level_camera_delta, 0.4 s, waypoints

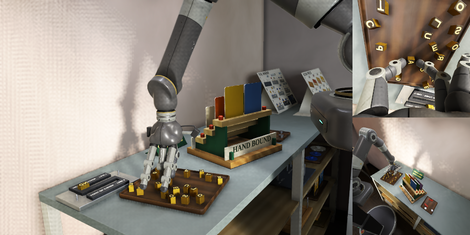R -42 372 886, -1 100 -3, -31 -4 -95, 25, tips 0 -25 176, 30 122 159, 0 23 178, -30 125 157. Base. Camera 1297, -1 21 98, 100 5 0

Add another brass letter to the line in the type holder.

R500508500500501500477t500504499i500502498m500492498r500500500 B500500500
